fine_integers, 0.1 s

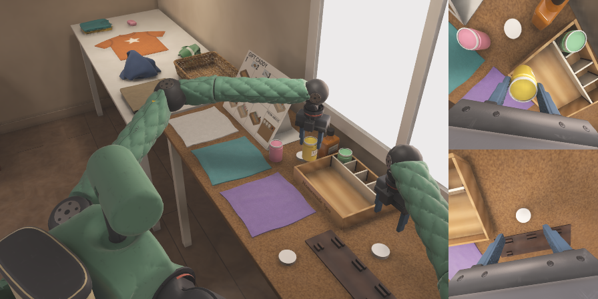R 677 -430 153, 0 0 -100, -40 -92 0, 79. L 856 -60 160, 1 0 -100, 19 -98 0, 53. Base. Camera -282 -662 1057, 60 54 -59, 65 -76 -4
67679,-43011,15312,-30760,6373,17,7879,85606,-6026,15980,-31257,-3042,-89,5275,0,0,0

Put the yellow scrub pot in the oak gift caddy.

67663,-42998,15343,-30759,6373,13,7879,85957,-7507,16133,-31394,-447,-57,4284,-1,0,3
